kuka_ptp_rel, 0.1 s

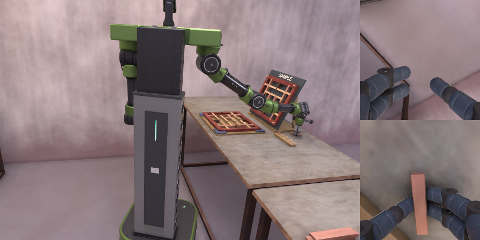R joints 69 50 36 46 -60 112, 419 -860 6, 17 -4 -98, -95 26 -18, 10, tips 0 -13 144, 12 14 146, -12 14 146. L joints -2 -4 132 -41 -103 -121, 440 285 75, 14 3 -99, 28 96 7, 23, tips 0 21 145, 12 -20 147, -12 -19 146. Torso joints 557. Base. Camera -1377 -323 677, 93 15 -34, 18 -98 5

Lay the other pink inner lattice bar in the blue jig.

R: PTP_REL {A1 0.02, A2 -0.12, A3 0.62, A4 -0.19, A5 -0.36, A6 0.39}
R: GRIP(0.0)
